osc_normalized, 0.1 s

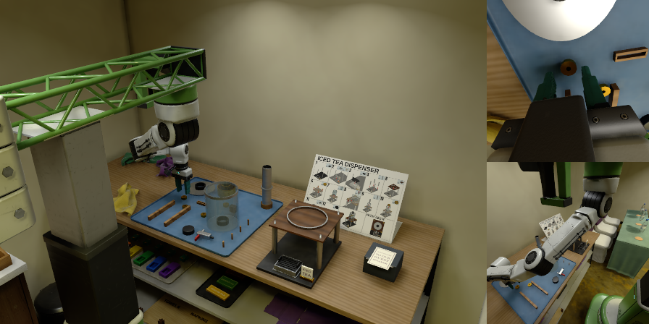R 751 364 57, 0 0 -100, -1 -100 0, 42. Base. Camera -685 -869 1073, 77 47 -42, 51 -86 -2

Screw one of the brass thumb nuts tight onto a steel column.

[-0.005, 0.001, -0.063, 0.000, 0.000, 0.000, 0.10, 0.000, 0.000, 0.000]
